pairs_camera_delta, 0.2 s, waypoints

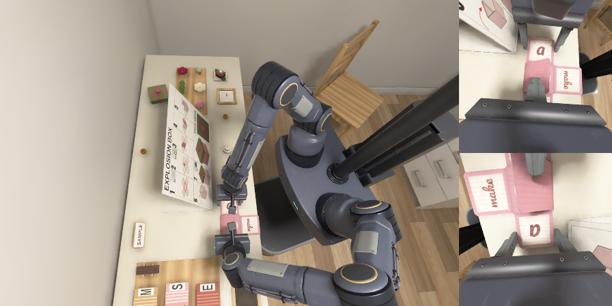R -1 201 919, -8 58 81, -99 1 -10, 75. L -2 283 838, -10 -15 98, 99 0 10, 0. Base. Camera 923, 9 -44 -89

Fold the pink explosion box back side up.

R: position x=+0 y=+0 z=+0 rotation rx=+0.0 ry=+0.0 rz=+0.1 grip=-3 | L: position x=+15 y=+7 z=+14 rotation rx=+0.1 ry=+0.1 rz=+0.0 grip=+1 | base forward=+0 left=+1 turn_left=+0.0
